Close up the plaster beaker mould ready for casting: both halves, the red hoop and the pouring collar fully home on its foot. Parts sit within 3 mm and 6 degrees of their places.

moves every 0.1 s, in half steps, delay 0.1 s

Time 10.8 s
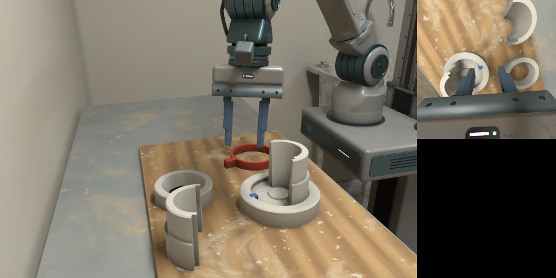C523 R516567390495599485401497513043e561484475

R404518458484530500500
R410518458484530500500
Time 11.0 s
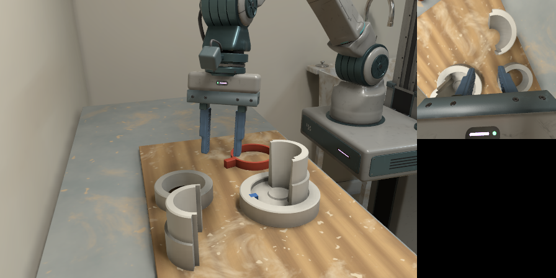C523 R507569386493598480403498524043e556489472

R423518464487524502500
R439518472490520502500
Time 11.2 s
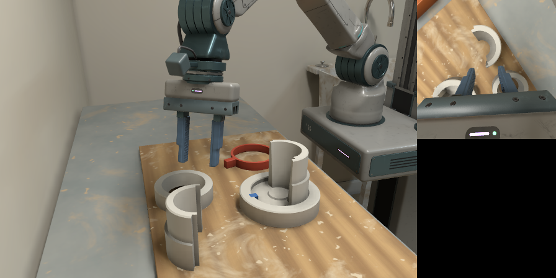C523 R497571382491597476406500534043e552494468

R461520481493512502500
R479518488496506502500
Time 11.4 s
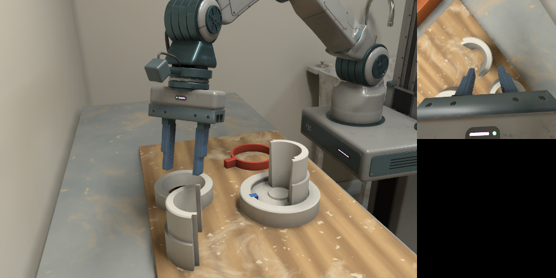C523 R492573379489596474408500540043e549499466

R494512495
hold
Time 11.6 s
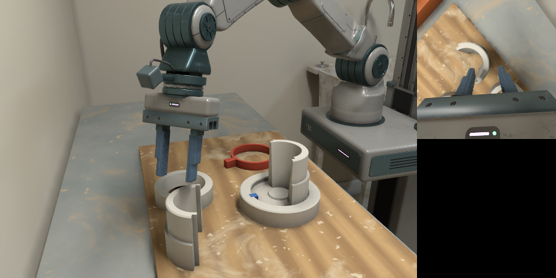C523 R490574378488596473409500541043e548501464

hold
R500498500
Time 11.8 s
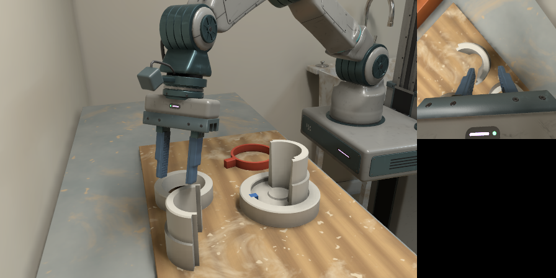C523 R490575378488596473409500541043e548502464

hold
hold
R501518496
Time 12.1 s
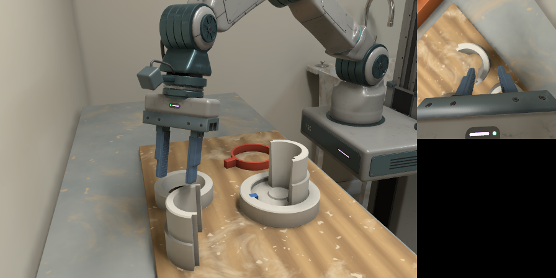C523 R490575378488596473409500541043e548502464

R502534491500498500500
R500550487
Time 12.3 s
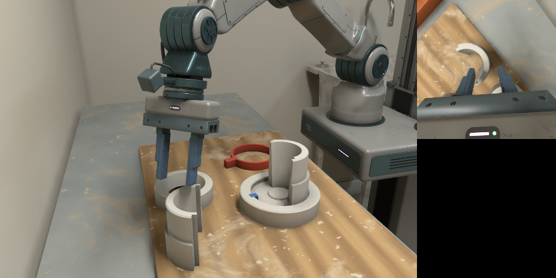C523 R491577377488596473409500541043e548502464

R497550485
R495542488
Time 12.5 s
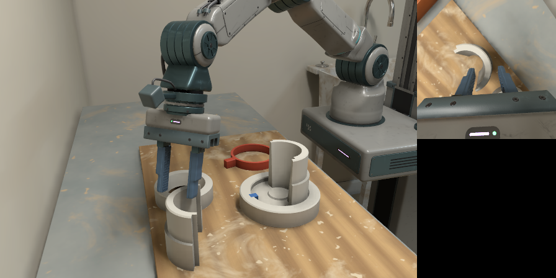C523 R491582376488596473408500540043e547504463

R496530492
R497514497
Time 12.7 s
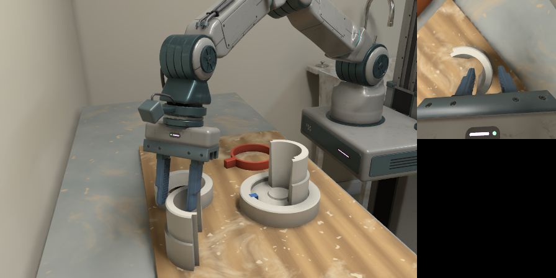C523 R490586375488596473408500540043e546507461

hold
hold
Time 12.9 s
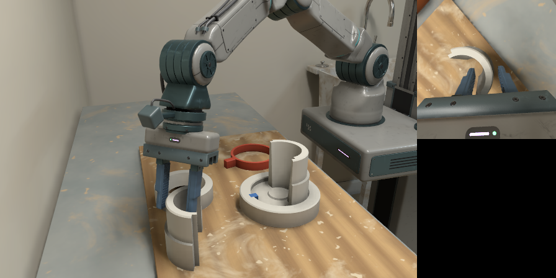C523 R490587374488596473408500540043e545508460

R500498500500500500460
R500498500500500500460
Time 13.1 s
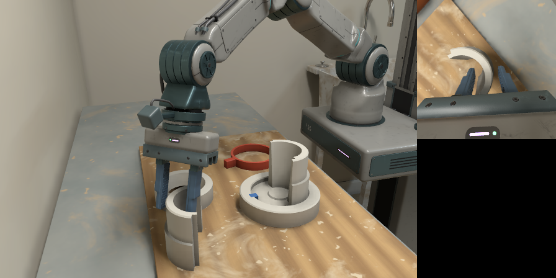C523 R490587374488596473408500540043e545508460

R500500500500500500469
hold
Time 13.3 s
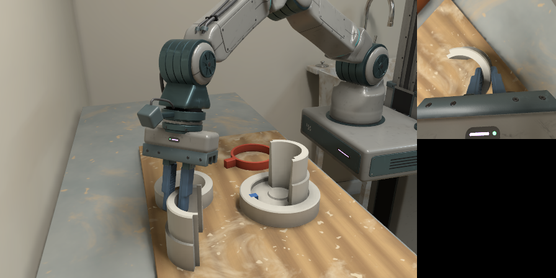C523 R490587374488596473408500540016e545508460

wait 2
R505484504500498500500
R512468510500496500500
